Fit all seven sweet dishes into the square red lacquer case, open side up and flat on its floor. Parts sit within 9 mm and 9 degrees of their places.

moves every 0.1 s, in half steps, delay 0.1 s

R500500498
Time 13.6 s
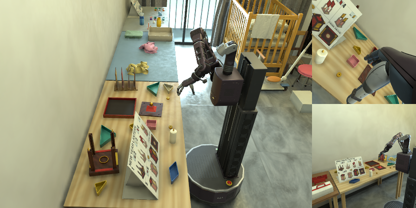C536 R557731597500600500400500492081t513490603i518589604m503590605r489590602l476588586e575657660

R500496498
R500488498e500488500
R502474500e500472500
R502460500e500458500
R502450498e500454502
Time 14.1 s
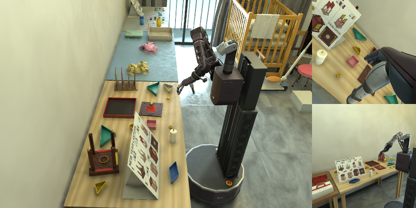C536 R557728597500600500400500492081t513490603i518589604m503590605r489590602l476588586e575655661

R500444498e502452504
R500446498e502454504
R500452498e502456502
R502458498e500458500
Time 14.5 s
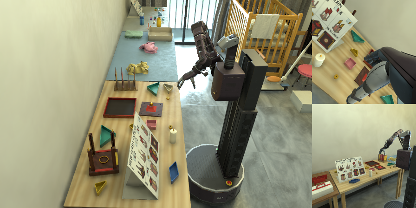C536 R557717597500600500400500492081t513490603i518589604m503590605r489590602l476588586e576646661

R502458498e500458500
R502460498e500458498
R500458498e500456500
R500458500e500456500
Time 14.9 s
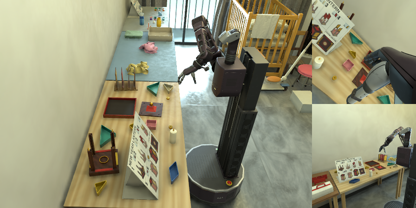C536 R557709597500600500400500492081t513490603i518589604m503590605r489590602l476588586e576637661

R500456500e500456500
R500456498e500456500
R500456498e500456498
R502458498e498456498
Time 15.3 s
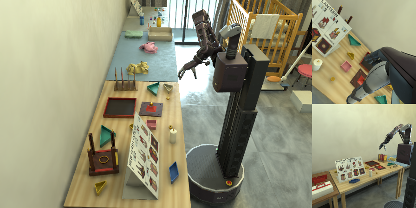C536 R557700597500600500400500492081t513490603i518589604m503590605r489590602l476588586e576628661

R502458498e498456498
R502464498e498456496
R500474498e498464494
Re498480496
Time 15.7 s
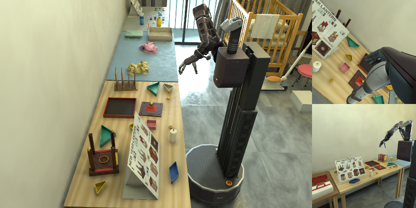C536 R557692597500600500400500492081t513490603i518589604m503590605r489590602l476588586e575619661

hold
hold
hold
hold
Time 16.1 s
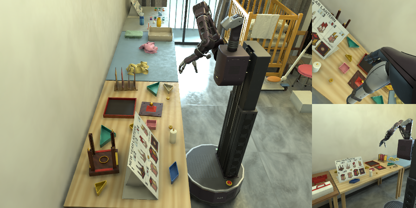C536 R557690597500600500400500492081t513490603i518589604m503590605r489590602l476588586e575617660

hold
Rr500499500
Ri501500500r500485501l500495502
Ri502500500m501500500r501459492l503472506
Rm502500500r502447467l506450491
Rr502463457l506452467
